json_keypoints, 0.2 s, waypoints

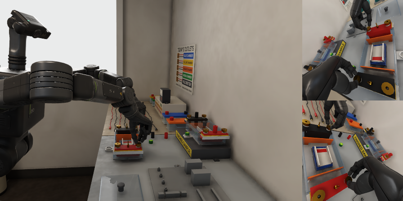R 533 -114 98, 0 0 -100, 78 63 0, 12, tips 15 34 124, 24 60 125, 6 60 125, -10 40 66, -22 39 59. L 537 132 97, 0 1 -100, -64 77 0, 12, tips 15 -33 124, 23 -60 126, 7 -60 125, -10 -40 66, -22 -40 59. Base. Camera 452 -1005 442, 14 97 -19, 99 -14 3
{"right": {"points": [533.1, -113.8, 217.7, 520.4, -123.9, 97.8, 544.9, -104.0, 97.7], "thumb": [14.6, 33.8, 124.4], "index": [24.0, 60.4, 125.4], "middle": [6.4, 60.2, 125.3], "ring": [-9.8, 40.1, 65.8], "little": [-21.5, 39.0, 59.2]}, "left": {"points": [537.3, 131.4, 217.4, 527.3, 144.3, 97.5, 547.7, 119.8, 97.4], "thumb": [15.0, -33.4, 124.2], "index": [23.4, -60.1, 125.7], "middle": [6.5, -60.3, 125.2], "ring": [-9.6, -40.2, 66.0], "little": [-21.6, -39.6, 59.0]}, "base": [0.0, 0.0, 0.000]}

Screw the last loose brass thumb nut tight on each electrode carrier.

{"right": {"points": [534.1, -114.1, 217.4, 525.3, -127.3, 97.5, 542.0, -101.0, 97.4], "thumb": [14.6, 34.0, 124.4], "index": [24.0, 61.2, 125.3], "middle": [6.4, 59.8, 125.3], "ring": [-9.9, 40.5, 66.5], "little": [-21.4, 39.2, 59.1]}, "left": {"points": [537.4, 130.7, 216.6, 523.4, 139.8, 96.7, 550.4, 123.3, 96.5], "thumb": [15.1, -33.4, 124.2], "index": [23.1, -59.5, 125.5], "middle": [6.5, -60.1, 125.1], "ring": [-9.6, -40.2, 66.1], "little": [-21.3, -39.7, 58.6]}}
